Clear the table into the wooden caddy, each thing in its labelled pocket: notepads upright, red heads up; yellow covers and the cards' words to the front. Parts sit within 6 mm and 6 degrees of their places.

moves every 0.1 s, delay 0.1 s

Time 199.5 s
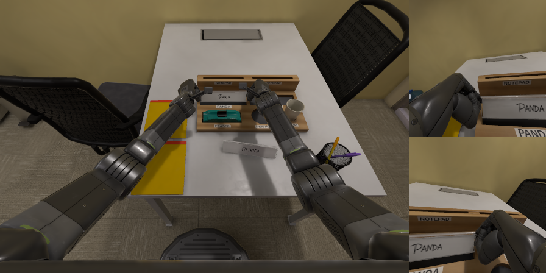C556 R549649409472583548547469583000t521544581i517550625m506543575r490540567l478538560e568612288 L495649410539578548535535413000t521456580i518454624m506456574r490460566l478462559e450606296 E500554

R500501501i500498499 L500502502i499497501
R500503502i500502501 L499503504
R500504501 L500504503
R500506499i500501500 L500506500e503493505
R500506497i500497499 L499505497
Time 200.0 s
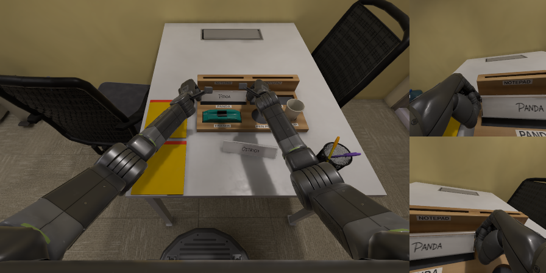C556 R550651410472583547547469583000t521544581i517551626m506543575r490540567l478538560e567611289 L496651411540578548535535413000t521456580i517451625m506456574r490460566l478462559e452604298 E500554

R499503494i500497499 L498502494
R499501492i500496499 L499501491
R500499492e505503495 L499499490
R500499493i500497499e505503496 L500499491
R500500495e502502497 L500501494i500501500
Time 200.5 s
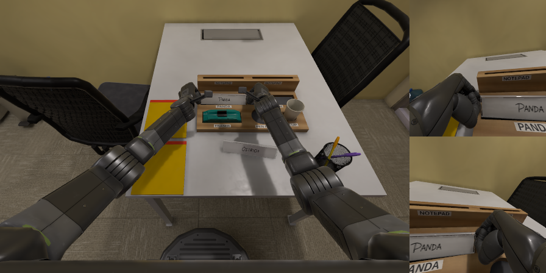C556 R550653407472583548547469583000t521544581i517547624m506543575r490540567l478538560e568613287 L495653409539578548535535413000t521456580i517451625m506456574r490460566l478462559e449606296 E500554

R500502497e499501499 L500502497
R499503500i500499500e497498503 L500503500
R499504502e496497505 L500504502
R499504504i500501500e496496506 L499504503i500501500
R500503503 L498503503
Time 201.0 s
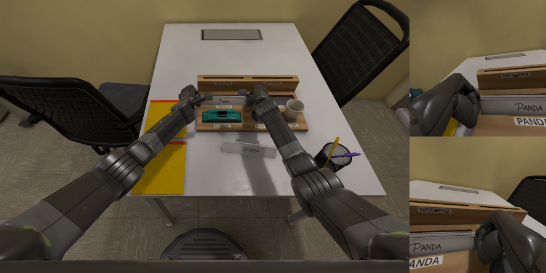C556 R550655407472583548547469583000t521544580i517546624m506543575r490540567l478538560e567613287 L496655408540578548535535413000t521456580i517451625m506456574r490460566l478462559e450606296 E500554

R501501502i500501500 L497501502
R503498501 L496498501
R504495500 L493495500
R505493500 L492492500
R504492499 L495492499
